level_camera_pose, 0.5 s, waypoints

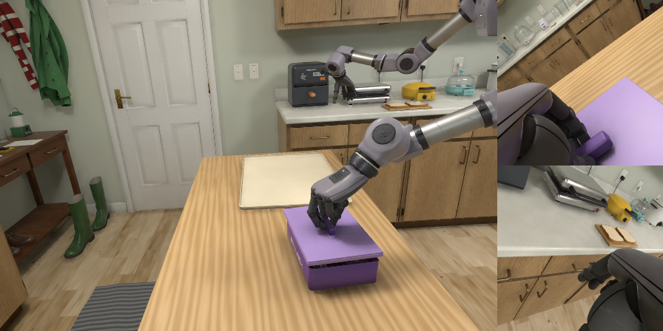R 470 296 1674, -4 100 4, 73 0 68, 96, tips 15 -12 123, 26 105 124, 5 106 125, -16 106 122, -40 102 103. L 151 380 614, -7 100 -1, 99 7 11, 10, tips 15 -32 124, 21 -57 125, 5 -57 125, -12 -42 56, -28 -39 51. Base. Camera 475, -2 36 93, 100 6 0
R618574669496600504573500568096t500500500i500500500m500500500r500500500l500500500 L538595404493600499599507511010t500500500i500500500m500500500r500500500l500500500 B500500500

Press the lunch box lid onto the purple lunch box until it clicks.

R617574669 L537598404497600497599504510000t504469486i499518492m500516492
